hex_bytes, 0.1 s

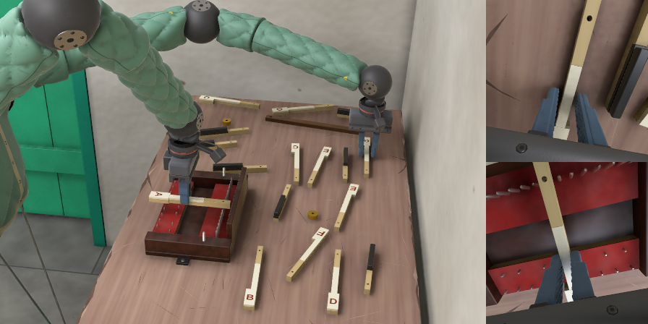R -128 949 1368, -1 100 0, -14 0 -99, 11. L 344 1005 1667, 0 100 0, -99 0 15, 22. Base. Camera 1024, 0 53 85, 100 -1 0

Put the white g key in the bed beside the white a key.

803802827800800800F0F800800800800800800F16800800800
